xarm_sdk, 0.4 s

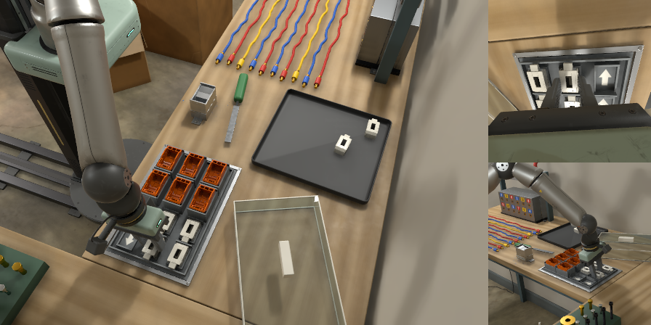R 488 -427 30, 18 1 -98, -98 0 -18, 29. Base. Camera 774 -690 814, -19 54 -82, 94 35 2
arm.set_servo_cartesian([488.0, -427.0, 29.5, -169.5, 0.3, -90.2])
arm.set_gripper_position(224)
base.move(0.0, 0.0, 0.0)

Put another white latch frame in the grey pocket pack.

arm.set_servo_cartesian([488.0, -427.0, 29.1, -169.5, 0.3, -90.2])
arm.set_gripper_position(301)
